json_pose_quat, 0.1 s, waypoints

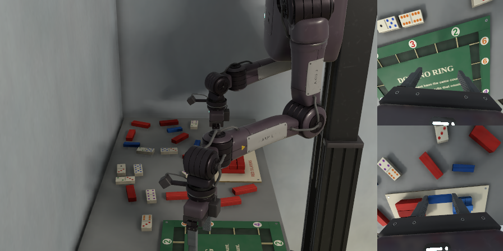R 270 -134 62, 1 1 -100, -1 -100 -1, 59. L 322 439 76, 0 0 -100, -34 -94 0, 90. Base. Camera 330 1409 813, 2 -91 -41, -100 -2 0
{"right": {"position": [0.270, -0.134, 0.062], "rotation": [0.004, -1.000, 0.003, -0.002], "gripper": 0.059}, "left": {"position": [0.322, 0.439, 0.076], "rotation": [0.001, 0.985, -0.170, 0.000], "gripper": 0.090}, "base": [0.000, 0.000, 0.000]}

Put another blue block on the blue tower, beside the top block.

{"right": {"position": [0.253, -0.162, 0.058], "rotation": [0.000, -1.000, 0.017, 0.002], "gripper": 0.049}, "left": {"rotation": [0.002, 0.985, -0.172, 0.000]}}
